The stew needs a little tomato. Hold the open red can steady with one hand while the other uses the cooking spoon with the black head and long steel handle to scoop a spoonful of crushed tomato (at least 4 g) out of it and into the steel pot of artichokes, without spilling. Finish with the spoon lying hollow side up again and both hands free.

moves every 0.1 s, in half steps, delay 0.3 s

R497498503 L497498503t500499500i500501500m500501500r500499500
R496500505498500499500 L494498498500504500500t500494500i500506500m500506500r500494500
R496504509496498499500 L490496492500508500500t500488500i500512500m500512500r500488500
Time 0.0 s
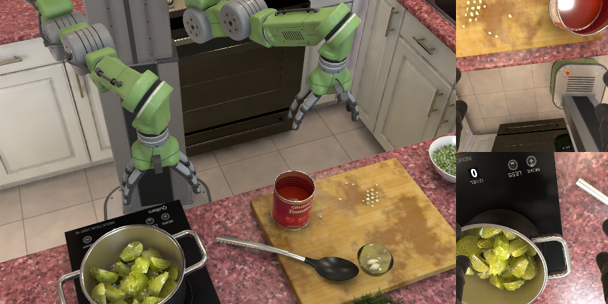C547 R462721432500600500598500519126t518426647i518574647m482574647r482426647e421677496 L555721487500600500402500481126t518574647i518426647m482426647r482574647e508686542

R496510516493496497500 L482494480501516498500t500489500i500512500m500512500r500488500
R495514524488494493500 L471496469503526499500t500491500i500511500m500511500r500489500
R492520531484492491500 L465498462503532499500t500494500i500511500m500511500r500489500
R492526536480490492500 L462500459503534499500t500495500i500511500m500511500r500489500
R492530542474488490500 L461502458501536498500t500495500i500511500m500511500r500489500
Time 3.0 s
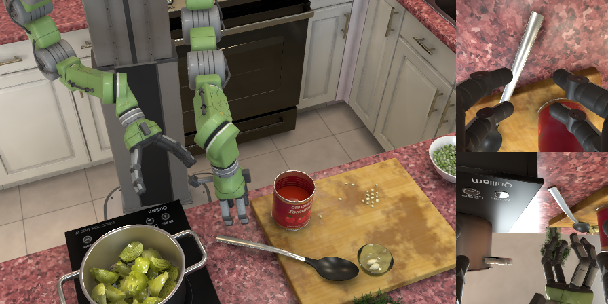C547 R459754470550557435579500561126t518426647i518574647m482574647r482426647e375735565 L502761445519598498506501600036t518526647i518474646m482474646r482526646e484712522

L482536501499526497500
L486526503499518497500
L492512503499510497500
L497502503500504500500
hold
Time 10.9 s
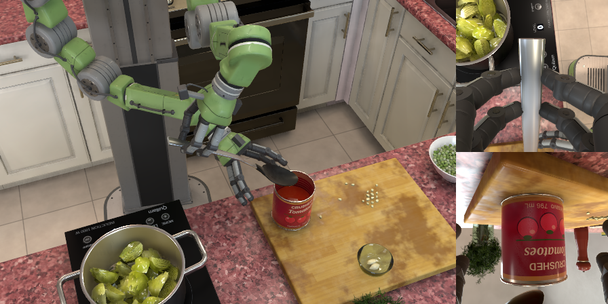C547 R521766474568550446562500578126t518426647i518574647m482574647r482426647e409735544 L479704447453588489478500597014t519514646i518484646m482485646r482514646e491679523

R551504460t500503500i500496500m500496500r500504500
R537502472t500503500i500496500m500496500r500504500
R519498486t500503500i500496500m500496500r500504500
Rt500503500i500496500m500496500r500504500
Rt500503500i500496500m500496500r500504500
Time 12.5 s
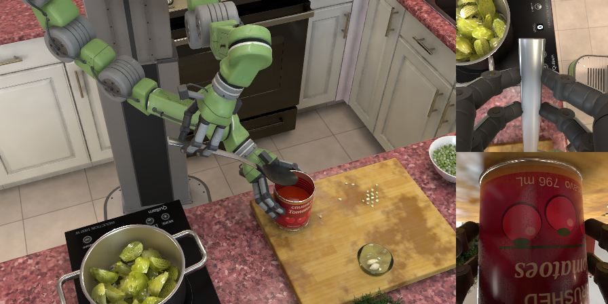C547 R536767461568550446562500578094t518445647i518555647m482558647r482445647e427727533 L479704447453588489478500597014t519514646i518484646m482485646r482514646e491679523

Rt500503500i500492500m500493500r500508500
Rt500508500i500485500m500486501r500514500
Rt500511500i500483500m500483501r500517500
Rm500485501
Ri500485501
hold
L504498506499500502500
L516498509498500506500
L532498513496502511500
L550498516494502519500
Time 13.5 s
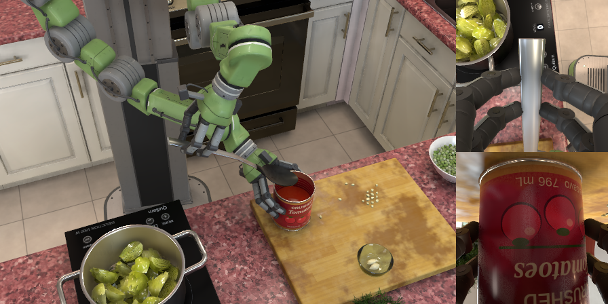C547 R536767461568550446562500578090t518447647i518553647m482555647r482446647e427727533 L479704447453588489478500597014t519514646i518484646m482485646r482514646e491679523

L560502517494502521500
L562506518494502521500
L553512517494500519500
R497498503 L544518513495500517500
L532524511497500512500
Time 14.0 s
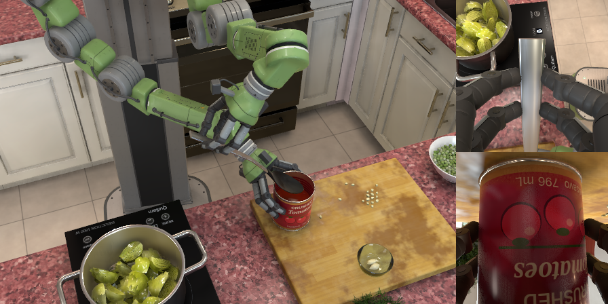C547 R536767461568550446562500578090t518447647i518553647m482555647r482446647e427727533 L491704450440579486479501598014t519514646i518484646m482485646r482514646e499680526

L520528508500500506500
Rt500512500i500482500m500483500r500519500 L512528507499500502500
L506520507499500502500
L502510505
hold
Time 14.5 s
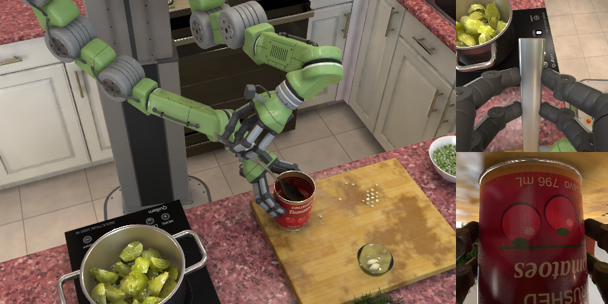C547 R537767461568550446562500578090t518447647i518553647m482555647r482446647e427727533 L501710452430570484479501598014t519514646i518484646m482485646r482514646e506683528

L493500501500500496500
L485498500500500494500
L473498498502502490500
L464498499504502484500
L460498499504502480500
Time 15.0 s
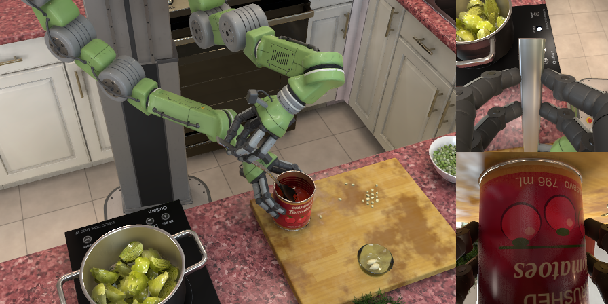C547 R537767461568550446562500578090t518447647i518553647m482554647r482446647e427727533 L502713452431570484479501598014t519514646i518484646m482485646r482514646e507685528

L460498499504502480500
L458502498504502480500
L453510499505502476500
L447520498507504473500
L442528499506504468500t500470483m500543470r500459471
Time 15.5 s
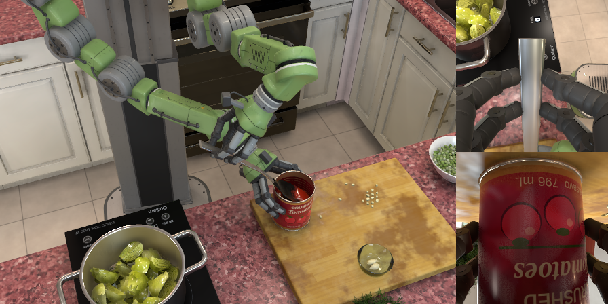C547 R536767461568550446562500578090t518447647i518553647m482554647r482446647e427727533 L493714451442580488481501598014t519514646i518484646m482485646r482514646e500685528

L444536501505504465500
L445546504505504465500
L450550506505506465500
L456550508505506465500
L463544511505506465500e458516503
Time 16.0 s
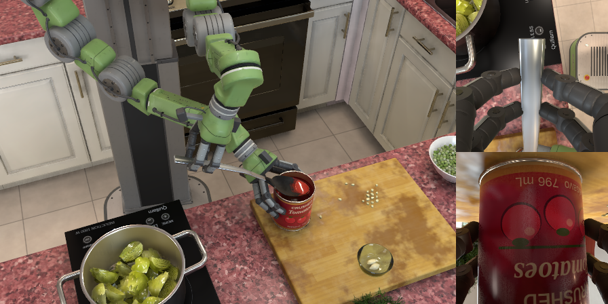C547 R536767461568550446562500578090t518447647i518553647m482554647r482446647e427727533 L479722451466594494484501599014t519514646i518484646m482485646r482514646e489689526

L471532514504506469500e465506507
L480520513503506477500e474506505
L488510513502504484500e483504504
L494502509500502489500e491500501
Le497500497
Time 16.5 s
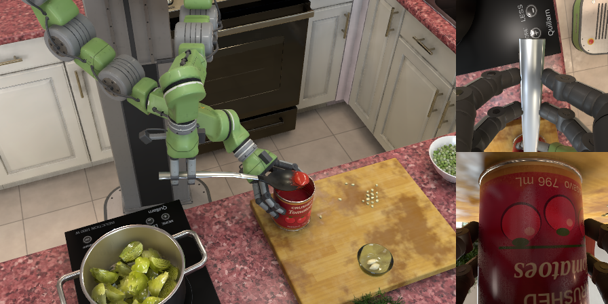C547 R536767461568550446562500578090t518447647i518553647m482554647r482446647e427726533 L471734453495600500490500600014t519514646i518484646m482485646r482514646e477694527

hold
hold
L497498503
hold
hold
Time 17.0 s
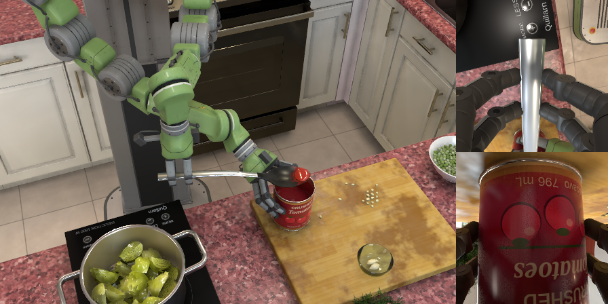C547 R536767461568550446562500578090t518447647i518553647m482554647r482446647e427726533 L470735454501600500492500600014t519514646i518484646m482485646r482514646e475695528

hold
hold
hold
hold
hold
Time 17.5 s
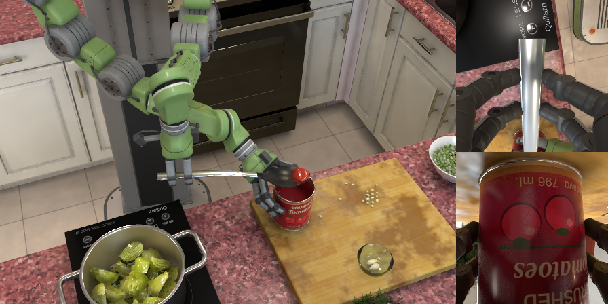C547 R536767461568550446562500578090t518447647i518553647m482554647r482446647e427726533 L470735454501600500492500600014t519514646i518484646m482485646r482514646e475695528

hold
hold
hold
hold
L490494504501504498500
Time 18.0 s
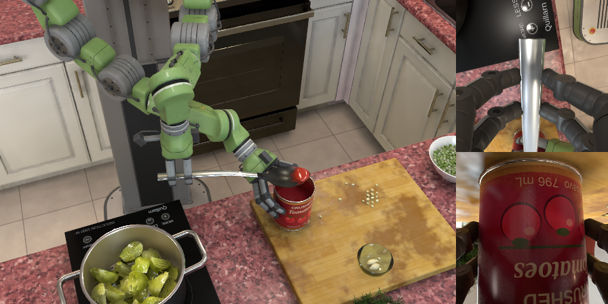C547 R536767461568550446562500578090t518447647i518553647m482554647r482446647e427726533 L470735454501600500492500600014t519514646i518484646m482485646r482514646e475695528

L478490506501508498500
L459484512501514498500
L442478516501522498500
L427476520500530500500
L417476525500534500500
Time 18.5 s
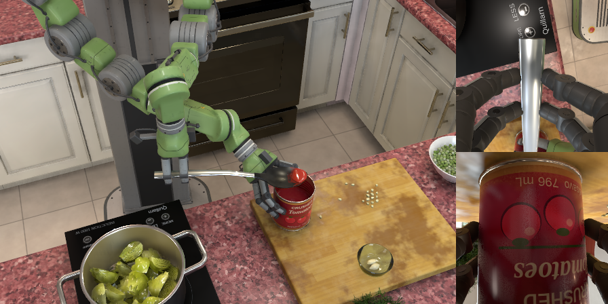C547 R537767461568550446562500578090t518447647i518553647m482554647r482446647e427726533 L467734455501600500496500600014t519514646i518484646m482485646r482514646e474695528

L414480526499536497500
L417484525499536497500
L421488526500536500500
L425492526502538501500
L430494524501538498500
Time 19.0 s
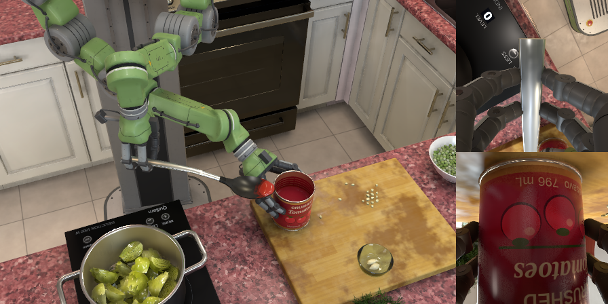C547 R536767461568550446562500578090t518447647i518553647m482554647r482446647e427726533 L447729460502600499526500597014t519514646i518484646m482485646r482514646e466691531

Re501498498 L435496522500538500500e471508497
L439498519500538500500
L444500516500538500500
L449498514500536500500
L456498513500534500500
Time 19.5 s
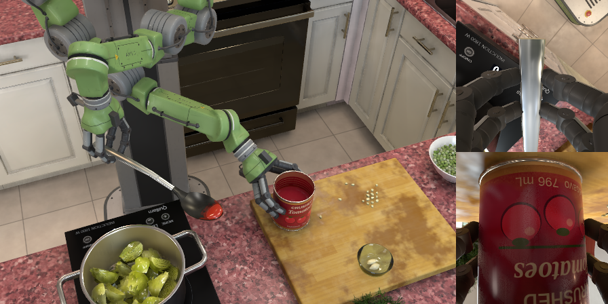C547 R536767461568550446562500578090t518447647i518553647m482554647r482446647e427726533 L428728466501600499558500581014t519514646i518484646m482485646r482514646e458691532

L462494509499528504500e487496499
Re498504499 L471488503498522510500e496492499
L482476497497512518500
L490464494498504527500
L497454490497498533500
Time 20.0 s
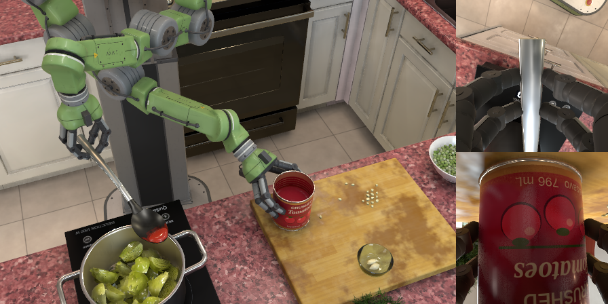C547 R536767461568550446562500578090t518447647i518553647m482554647r482447647e427726533 L415727468499600499580501560014t519514646i518484646m482485646r482514646e452691532

L504454489499494536500
L510454491500492537500
L514454493500494537500
Re501498498 L518458492499494536500e538518496
Re501496498 L520458493499494536500e537528493
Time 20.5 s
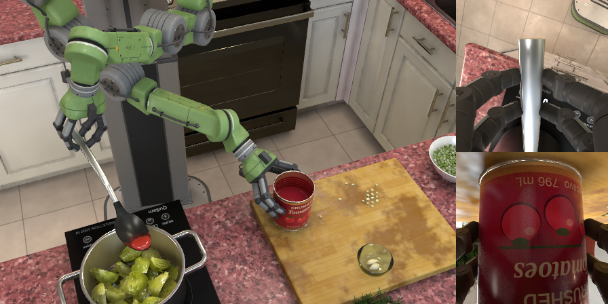C547 R536767461568550446562500578090t518447647i518553647m482554647r482446647e427726533 L413717465471596498577525559014t519514646i518484646m482485646r482514646e458689531

L525462493498494538500
L528466494498494538500
L531468497499496536500
L533472498499496536500
L536476497498496538500
